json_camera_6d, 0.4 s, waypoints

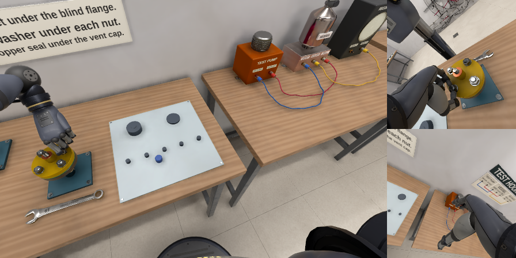R 215 -254 321, 0 61 79, -17 -78 60, 96, tips 15 -12 123, 21 106 124, 4 106 125, -13 107 122, -28 104 102. L -418 60 584, 1 61 79, -54 -67 52, 7, tips 20 -31 107, 18 -61 109, 6 -45 62, -11 -43 56, -22 -41 51. Camera 608, 0 -61 -79
{"right": {"position": [0.215, -0.254, 0.321], "rotation": [-0.985, 0.135, -0.104, -0.170, -0.780, 0.602], "gripper": 0.096, "thumb": [0.015, -0.012, 0.123], "index": [0.021, 0.106, 0.124], "middle": [0.004, 0.106, 0.125], "ring": [-0.013, 0.107, 0.122], "little": [-0.028, 0.104, 0.102]}, "left": {"position": [-0.418, 0.060, 0.584], "rotation": [-0.843, 0.430, -0.324, -0.538, -0.667, 0.516], "gripper": 0.007, "thumb": [0.020, -0.031, 0.107], "index": [0.018, -0.061, 0.109], "middle": [0.006, -0.045, 0.062], "ring": [-0.011, -0.043, 0.056], "little": [-0.022, -0.041, 0.051]}}

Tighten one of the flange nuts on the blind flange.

{"right": {"position": [0.214, -0.254, 0.321], "rotation": [-0.985, 0.136, -0.104, -0.172, -0.780, 0.602], "gripper": 0.096, "thumb": [0.015, -0.012, 0.123], "index": [0.021, 0.106, 0.124], "middle": [0.004, 0.106, 0.125], "ring": [-0.013, 0.107, 0.122], "little": [-0.028, 0.104, 0.102]}, "left": {"position": [-0.421, 0.062, 0.584], "rotation": [-0.843, 0.428, -0.325, -0.537, -0.668, 0.515], "gripper": 0.014, "thumb": [0.020, -0.026, 0.108], "index": [0.018, -0.065, 0.109], "middle": [0.007, -0.045, 0.062], "ring": [-0.010, -0.043, 0.056], "little": [-0.021, -0.040, 0.052]}}
